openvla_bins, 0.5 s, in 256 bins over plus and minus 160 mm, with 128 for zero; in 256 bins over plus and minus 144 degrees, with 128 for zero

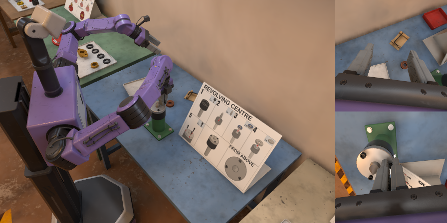R -23 -48 1322, 1 70 71, 73 -49 48, 8. L -51 -328 1426, 77 42 49, 6 71 -70, 68. Base. Camera 1883, -1 -70 -71

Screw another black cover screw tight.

128 128 128 129 168 168 1 128 128 128 128 128 128 183 128 128 128
